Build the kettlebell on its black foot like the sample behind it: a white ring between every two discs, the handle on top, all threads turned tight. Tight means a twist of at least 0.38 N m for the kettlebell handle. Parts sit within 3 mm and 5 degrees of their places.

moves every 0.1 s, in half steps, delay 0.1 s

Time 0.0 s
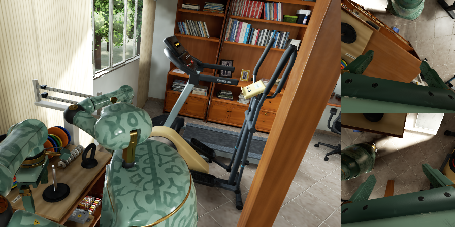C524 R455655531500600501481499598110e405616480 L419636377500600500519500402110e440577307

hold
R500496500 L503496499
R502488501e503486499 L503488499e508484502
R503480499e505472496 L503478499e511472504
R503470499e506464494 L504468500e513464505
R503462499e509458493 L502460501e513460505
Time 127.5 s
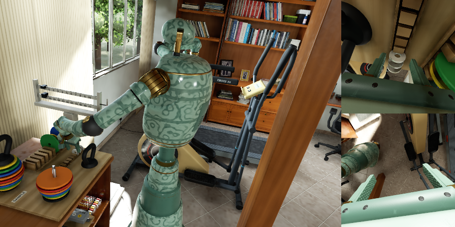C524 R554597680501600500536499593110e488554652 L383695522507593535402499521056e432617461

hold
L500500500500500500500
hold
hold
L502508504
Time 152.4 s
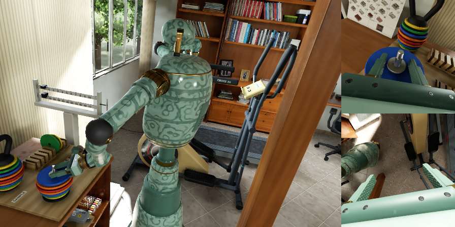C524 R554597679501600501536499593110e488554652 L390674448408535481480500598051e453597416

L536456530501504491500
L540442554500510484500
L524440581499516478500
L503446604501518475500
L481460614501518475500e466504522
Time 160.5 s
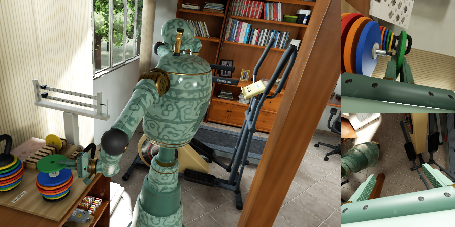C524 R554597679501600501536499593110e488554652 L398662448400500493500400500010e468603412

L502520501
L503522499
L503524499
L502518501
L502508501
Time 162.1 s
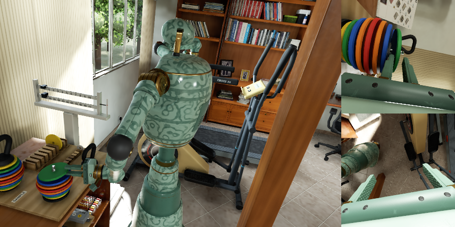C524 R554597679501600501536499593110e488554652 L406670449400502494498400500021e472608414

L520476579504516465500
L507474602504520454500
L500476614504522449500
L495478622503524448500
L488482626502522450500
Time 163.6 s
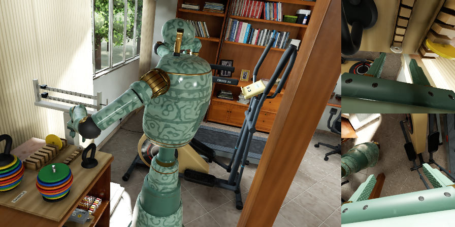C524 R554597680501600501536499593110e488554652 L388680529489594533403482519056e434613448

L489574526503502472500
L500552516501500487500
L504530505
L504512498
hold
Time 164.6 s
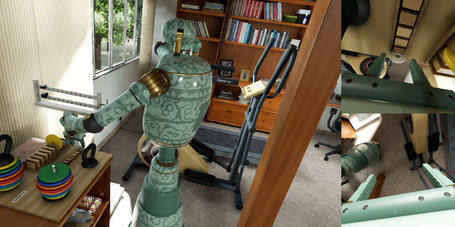C524 R554597680501600500536499593110e488554652 L386695535507593535402500521056e431618468

L504526509
L503530511
L502524508
L501512505
hold
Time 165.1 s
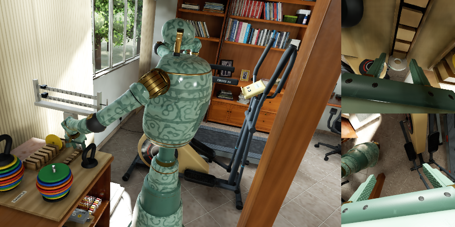C524 R554597680501600500536499593110e488554652 L386702537507593535402500521056e432620474

hold
L500498500500500500460
L500500500500500500460
L500500500500500500460
L500500500500500500490
L500500500500500500490
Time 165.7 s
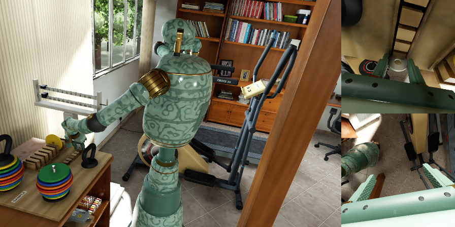C524 R554597680501600501536499593110e488554652 L386702537507593535402500521043e432620475

L500500500500500500490
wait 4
L500484500
L501464498499502502500
L501440487493508508500
L501424475486514515500
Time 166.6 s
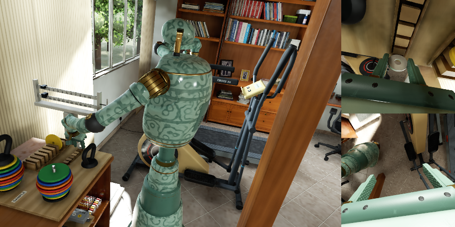C524 R554597680501600500536499593110e488554652 L386697537506594534402499522043e432619472

L503420460478524522500
L504424446469530528500
L503428437467532532500
L502432427466532533500
L503436416465532535500
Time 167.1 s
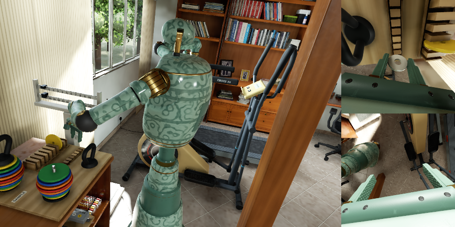C524 R554597680501600500536499593110e488554652 L387674521483598508416481550043e428607452

L505440410467532536500
L505446405467530536500
L503452400464530537500
L505460394464528537500
L504468391465526540500
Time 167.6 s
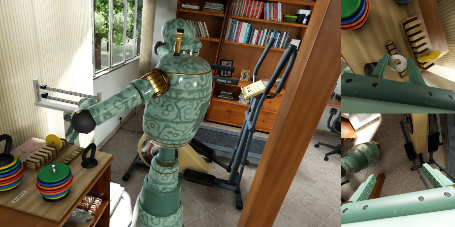C524 R554597680501600500536499593110e488554652 L387661498452587490440475576043e433600436

L505476389465526540500
L507484390463524539500
L505494394463524539500
L504504395463522539500
L503514400466520538500
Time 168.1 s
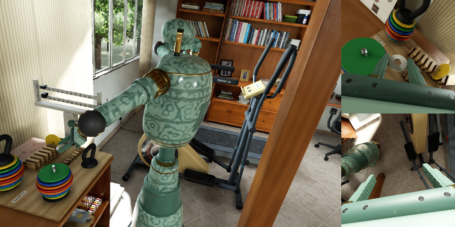C524 R554597680501600500536499593110e488554652 L389657465419554480469489594043e449589416

L506518408468518535500
L504518430478514522500
L503516455489506510500
L502508478
L500502493
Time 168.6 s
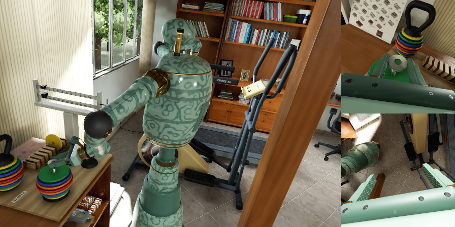C524 R554597679501600501536499593110e488554652 L389662448409535481479500598043e453588413

L500500500500500500500
hold
hold
L502504501
L502512501
L502520501
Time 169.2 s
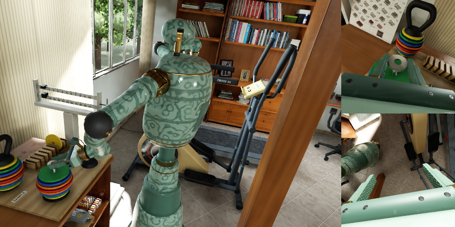C524 R554597679501600501536499593110e488554652 L389663448408535481479500598043e453589413

L503526499
L500528500
L500524500
L500518500
L500510500500500500510e492502505
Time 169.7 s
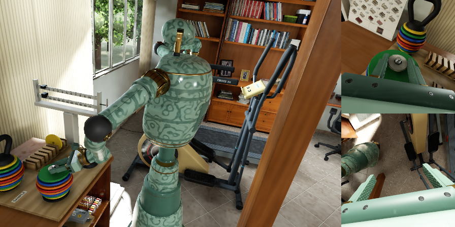C524 R554597679501600501536499593110e488554652 L390670448408535481479500598043e452593415

L500504500500500500508
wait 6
L502500501
hold
hold
hold
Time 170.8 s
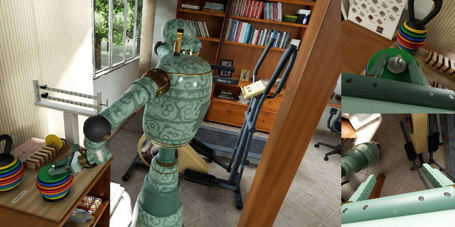C524 R554597679501600501536499593110e488554652 L390671448408535481479500598051e451594416

L512488503
L524474510500500496500
L536458533501498487500
L542448559502496478500
L528454591502498473500
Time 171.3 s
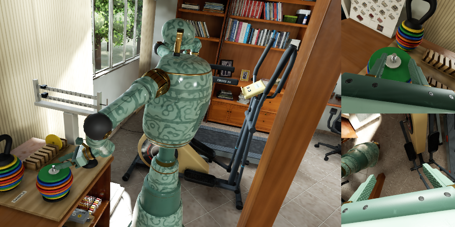C524 R554597679501600501536499593110e488554652 L396664454411542480478501598051e453591414

L507466613502502473500
L482484622503506476500
L463500622503508479500e443546564
L449512618504512481500e440540574
L440520613503516483500e445532574
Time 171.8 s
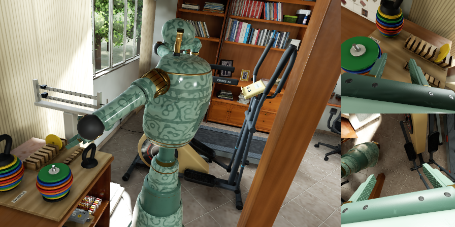C524 R554597679501600501536499593110e488554652 L393659485423562485484504599051e443597423

L434528607505516484500e450526577
L430536603505518484500
L426540598502522485500
L423544594502524485467
L423546587503526483500
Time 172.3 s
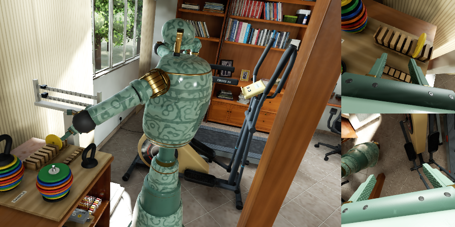C524 R554597680501600501536499593110e488554652 L374668514432573499502503600051e430604445

L427546576503528483500
L445536554501522487500
L466524531501514491500
L484512511502508497500
L496504500
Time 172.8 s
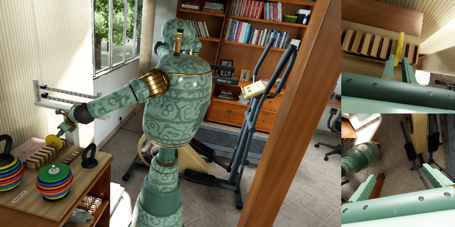C524 R554597680501600500536499593110e488554652 L359677530442581512520500598018e423605464

hold
hold
L500500500
hold
L500502500
L497510501
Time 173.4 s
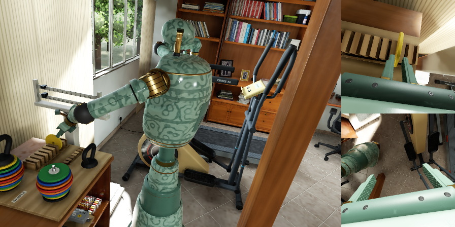C524 R554597680501600500536499593110e488554652 L359678530442581512521500598018e423605464

L490518501501498498500
L483524501
L481526505
L482526503
L487520502
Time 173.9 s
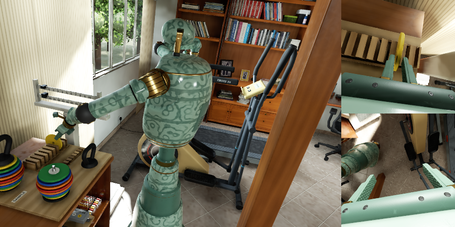C524 R554597680501600501536499593110e488554652 L355684531443581512520499598018e423608471

L493512500
hold
L500502500
L500500500502500501482
hold
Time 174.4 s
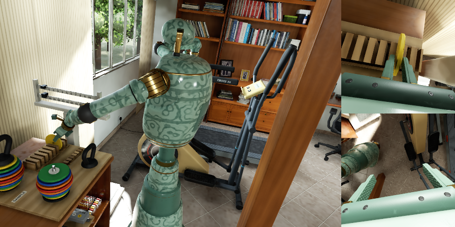C524 R554597680501600501536499593110e488554652 L354686531443581512520499598018e424608473

hold
hold
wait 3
L500498500499500502500
L500496500
hold
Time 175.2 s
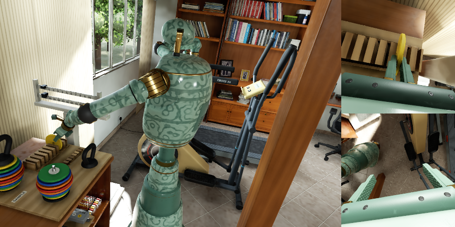C524 R554597679501600501536499593110e488554652 L354687531443581512520499598010e424609473

hold
L500480500
L503462499
L510436499
L519414495503498502500
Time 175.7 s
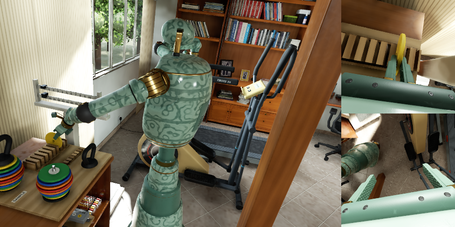C524 R554597680501600500536499593110e488554652 L355680531443581512520500598010e423606469

L530404481515488506500
L539408465527476509500
L539428453535468511500
L538448448540466514500
L538460443543464514500
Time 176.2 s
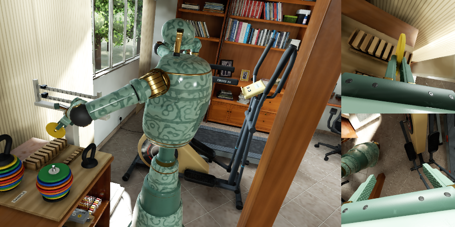C524 R554597679501600500536499593110e488554652 L363660523435574517502479598010e425601451

L538466439545464515500
L538472432544464517500
L539476426544466517500
L542480420544468519500
L543486416543468521500e554480439
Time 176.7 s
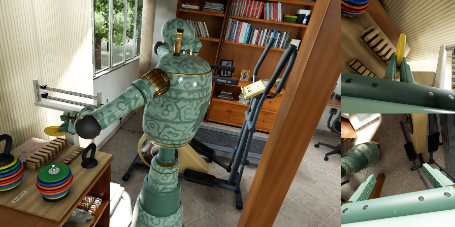C524 R554597679501600500536499593110e488554652 L373653504419556520477440577010e439601429

L542490413545470522500
L541494411544472524500
L544502405543472525500
L545506404544472528500
L544512403542474532500
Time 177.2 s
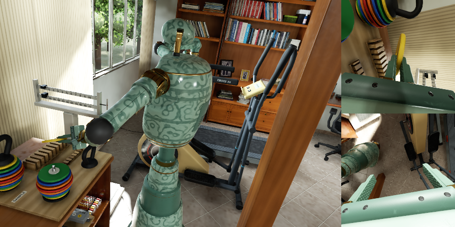C524 R554597679501600501536499593110e488554652 L385653479405529513477410537010e454596415

L542520402539474532500
L542528402536474530500
L542532406530476527500
L534526427519484518500
L522516455508492510500
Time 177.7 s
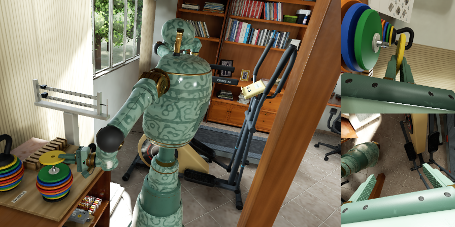C524 R554597679501600501536499593110e488554652 L396660452400502496498400502010e464601412

L509506480
L501500494
hold
hold
L502502501
L502508501
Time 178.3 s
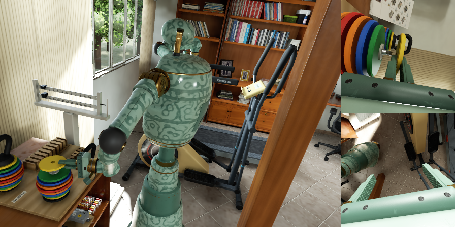C524 R554597679501600501536499593110e488554652 L398662448400501494499400500010e466602412

L500514500
L500516500
L502512501
L502508501501500503510
hold
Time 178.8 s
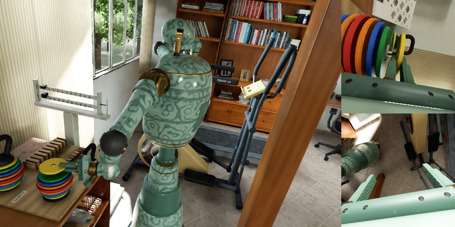C524 R554597679501600501536499593110e488554652 L398666448400501493499400500010e466605414

hold
hold
hold
hold
L518498501
L535496504
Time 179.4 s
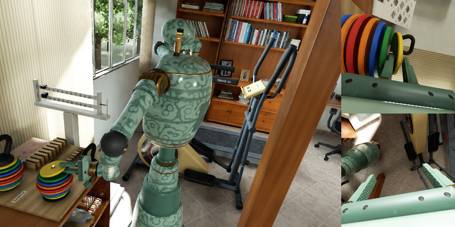C524 R554597679501600501536499593110e488554652 L398667448400500493500400500020e467606414

L549490511
L560482519498500499500
L575472542498500492500e510490492
L583468568497500485500
L579472586496500479500
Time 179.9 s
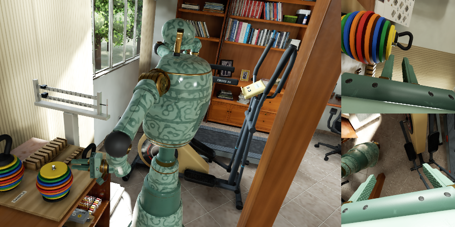C524 R554597679501600501536499593110e488554652 L413663454400503493497400501020e470605412

L569480599495500476500
L555494611495500474500
L535510621495500474500e511582555
L508526623495502474500
L483540620495502474526
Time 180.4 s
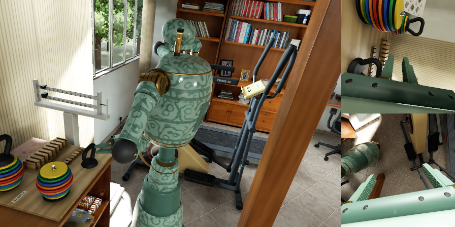C524 R554597679501600501536499593110e488554652 L429660481404525492474404505020e475617419

L462552608494502471500
L452558590494502471500e464550581
L454548561497502477500
L466532533499502483500
L483516513
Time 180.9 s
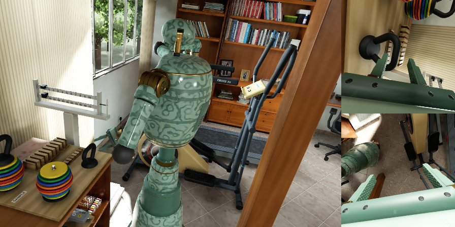C524 R554597680501600500536499593110e488554652 L420672507412547491452413510046e470634440

hold
hold
hold
hold
hold
hold
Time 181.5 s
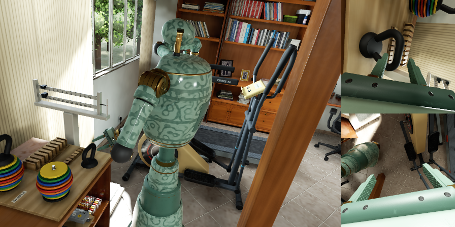C524 R554597680501600501536499593110e488554652 L418674509414551491449415511046e468634442

L501502498
hold
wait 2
L490504501
L478510501
L466516499
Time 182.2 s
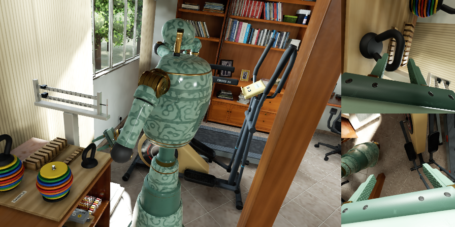C524 R554597680501600501536499593110e488554652 L417675509414551491449415511046e468634442

L458522496
L456526495
L456526495
L470518496
L485508498
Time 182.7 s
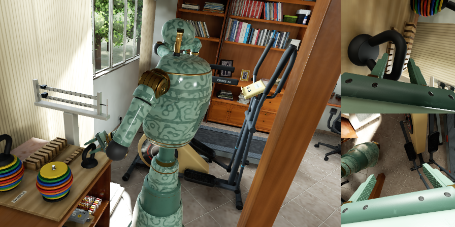C524 R554597680501600501536499593110e488554652 L406681508414550491449415511046e462633444

L494502499
hold
hold
L502500501500500500460
L502500501500498500460
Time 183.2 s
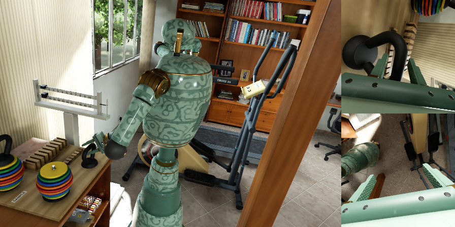C524 R554597680501600501536499593110e488554652 L404682508414551491449415511046e461632444

L500500500500500500475
hold
L501500498498500499500
hold
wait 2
L500488500
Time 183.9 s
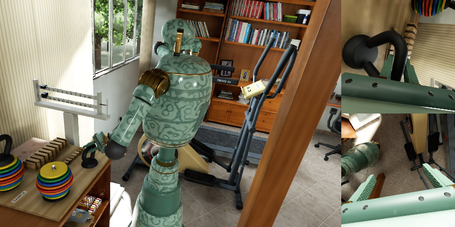C524 R554597680501600500536499593110e488554652 L404683508414551491448415510024e461632444

L501470498e492492493
L493438491
L483412485
L471388467
L454380447e472440442
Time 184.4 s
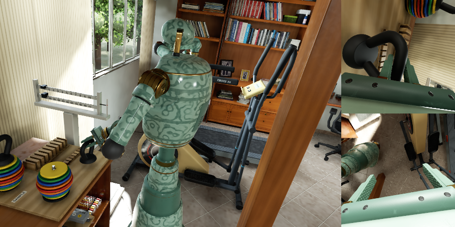C524 R554597679501600501536499593110e488554652 L402671505416553491446416511024e459629440

L443384431
L442392421
L447400413
L455410404
L466426389
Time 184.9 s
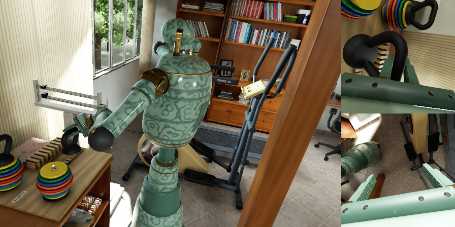C524 R554597679501600501536499593110e488554652 L388644484415552492447416511024e453607422

L478446380
L496472377
L509492382497500501500
L516504410
L515504444
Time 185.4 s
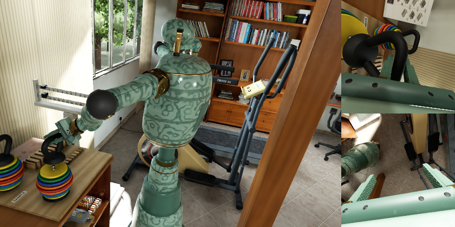C524 R554597679501600501536499593110e488554652 L385638453414551493448415511024e458567407

L510500476
hold
hold
hold
hold
hold
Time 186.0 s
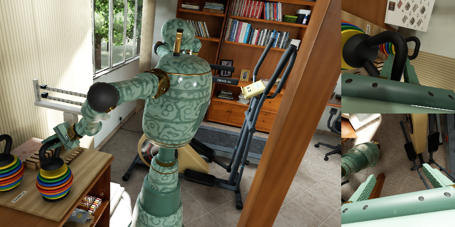C524 R554597679501600501536499593110e488554652 L386639448415551492448415511024e459561407

L505490503
hold
hold
L504490500
hold
hold
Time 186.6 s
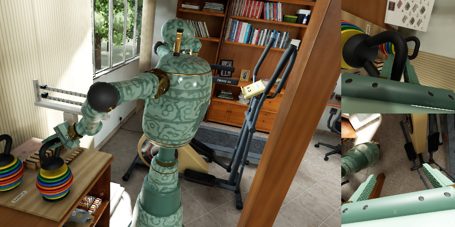C524 R554597679501600501536499593110e488554652 L386639448415551492448415511024e459561407

L504494505
L505498508
L506500506
L505502503
hold
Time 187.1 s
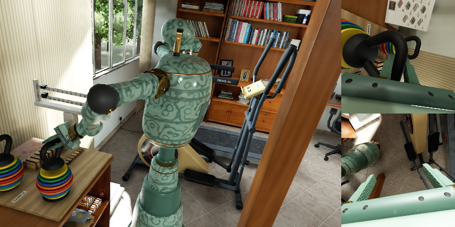C524 R554597679501600501536499593110e488554652 L386640449414551492448415511024e459562407

hold
hold
L505496503
L505500503
L504504500
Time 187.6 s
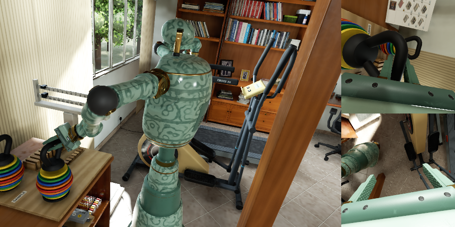C524 R554597679501600501536499593110e488554652 L386642449415551492448415511024e459564407

L504506500
L504506500
L503502502
L505500503
hold
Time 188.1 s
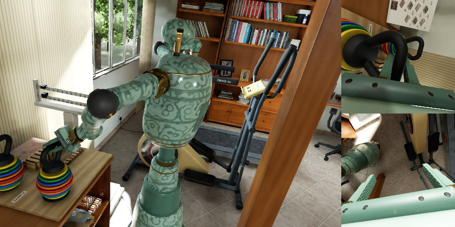C524 R554597679501600501536499593110e488554652 L386644449414551492449415511024e459566407

hold
L503506502498500499516
hold
hold
hold
L509498501
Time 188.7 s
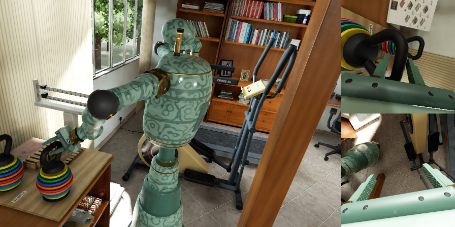C524 R554597680501600500536499593110e488554652 L386645449414551492449415511040e459567407

L522486502
L537474504
L549466503
L545472503504494489500
L527490497512484472500e510460503
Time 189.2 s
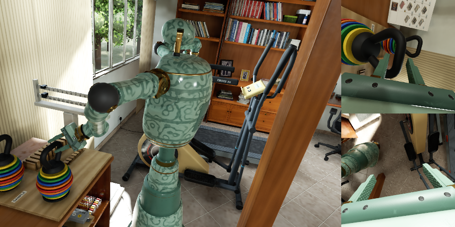C524 R554597680501600501536499593110e488554652 L395639450415552491447416511040e460557407

L514504496516478461460
L514510496519476453500
L515510495520474451500
L516508493520474451500
L516510493520474451500
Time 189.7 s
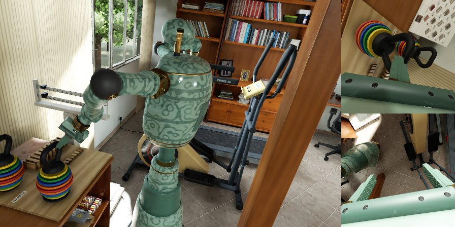C524 R554597679501600501536499593110e488554652 L399640449441580487421440488000e461550408

L515510495521474449500
L513512494520474451500
L511512493519474453500e484528500
L510510494517478459500
L508506498513486470500
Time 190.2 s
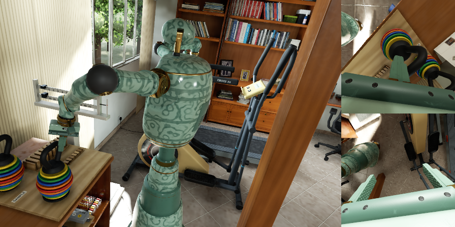C524 R554597680501600500536499593110e488554652 L403643447485599494410484460000e457550410

L507504500507492483500
hold
hold
hold
hold
